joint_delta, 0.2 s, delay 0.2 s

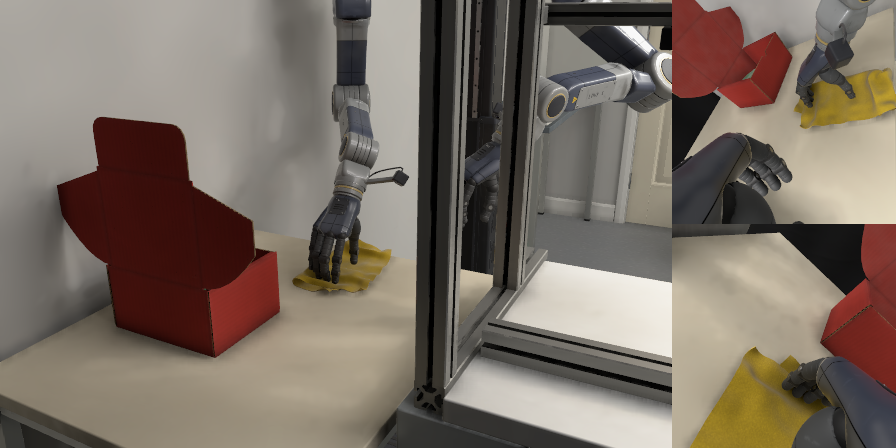R joints -38 -8 6 85 -23 -45 39, 396 -63 15, 2 0 -100, 100 9 2, 86, tips 15 -3 124, 21 97 125, 4 97 125, -13 97 122, -28 98 106. L joints -76 -42 57 113 50 -54 -27, 345 173 142, 0 0 -100, -67 74 0, 39, tips 15 -20 124, 21 -74 125, 4 -74 125, -13 -75 122, -28 -76 109. Torso joints 742. Base. Camera 1452 559 549, -81 -49 -34, -51 86 -3

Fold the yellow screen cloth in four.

R495460465527449489585501t500500500i500500500m500500500r500500500l500500500 L499500501500500500500499t500500500i500501500m500500500r500500500l500500500 B500500500
